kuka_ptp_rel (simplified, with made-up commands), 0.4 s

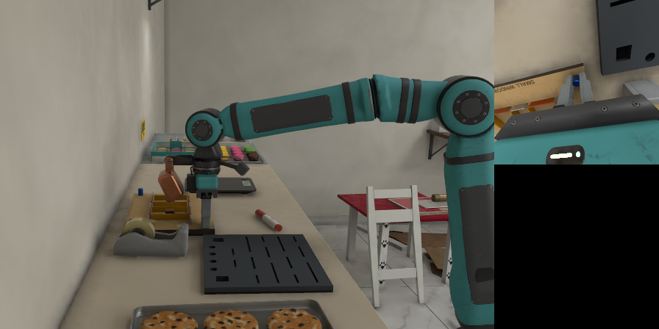R joints 35 5 97 0 77 -16, 588 -371 28, 0 0 -100, 33 94 0, 12. Base. Camera 999 682 404, -43 -88 -20, -90 43 3

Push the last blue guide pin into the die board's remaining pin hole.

PTP_REL {A1 0.09, A2 0.05, A3 -0.12, A4 0.03, A5 0.29, A6 -0.09}
GRIP(27.4)
